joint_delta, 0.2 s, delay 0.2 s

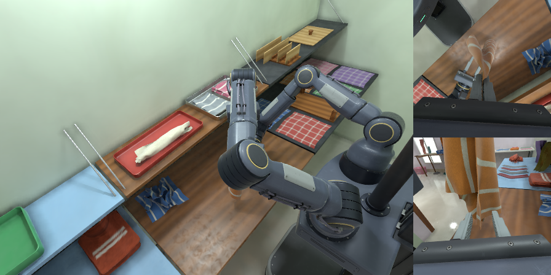R joints 1 73 10 81 47 60 -139, 444 105 178, -34 89 -31, 93 36 0, 38. L joints 30 39 78 92 -51 96 -172, 437 146 422, 0 0 -100, 70 71 0, 2. Torso joints 590. Base. Camera 50 659 1013, 55 -48 -69, -72 -69 -10

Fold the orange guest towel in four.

R490506492499517502490497 L500500500499500501499498 B500500500
